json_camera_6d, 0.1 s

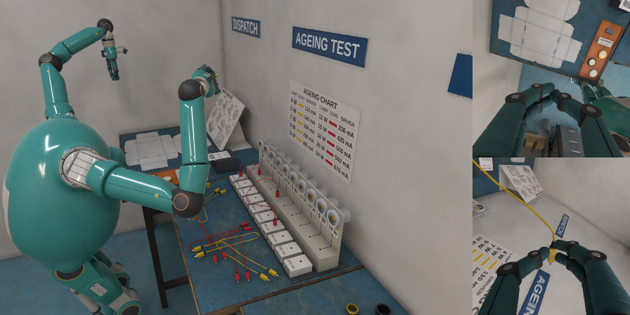R -84 -270 1119, 18 -38 91, -58 -79 -22, 6, tips 0 -11 145, 12 13 146, -12 12 147. L -604 -402 1635, 4 89 45, 54 36 -76, 0, tips 0 6 145, 12 -3 146, -12 -3 146. Base. Camera 824, -3 -89 -45
{"right": {"position": [-0.084, -0.270, 1.119], "rotation": [-0.796, 0.488, 0.359, -0.580, -0.785, -0.218], "gripper": 0.006, "thumb": [0.000, -0.011, 0.145], "index": [0.012, 0.013, 0.146], "middle": [-0.012, 0.012, 0.147]}, "left": {"position": [-0.604, -0.402, 1.635], "rotation": [0.839, -0.273, 0.470, 0.542, 0.361, -0.759], "gripper": 0.000, "thumb": [0.000, 0.006, 0.145], "index": [0.012, -0.003, 0.146], "middle": [-0.012, -0.003, 0.146]}, "base": [0.000, 0.000, 0.000]}

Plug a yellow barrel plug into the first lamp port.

{"right": {"position": [-0.073, -0.234, 1.092], "rotation": [-0.797, 0.489, 0.355, -0.578, -0.787, -0.214], "gripper": 0.000, "thumb": [0.000, -0.004, 0.142], "index": [0.012, 0.008, 0.144], "middle": [-0.012, 0.005, 0.144]}, "left": {"position": [-0.604, -0.402, 1.635], "rotation": [0.839, -0.272, 0.471, 0.542, 0.362, -0.758], "gripper": 0.000, "thumb": [0.000, 0.004, 0.144], "index": [0.012, -0.002, 0.146], "middle": [-0.012, -0.002, 0.146]}, "base": [0.000, 0.000, 0.000]}
